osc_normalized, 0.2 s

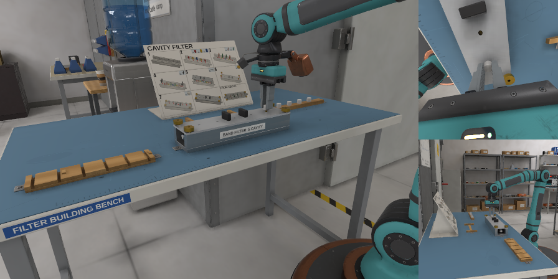R 409 254 81, 0 0 -100, 94 34 0, 16. Camera -412 554 295, 93 -13 -36, -15 -99 -4

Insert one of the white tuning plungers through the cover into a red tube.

[-0.003, 0.001, -0.029, 0.000, 0.000, 0.000, 1.00]
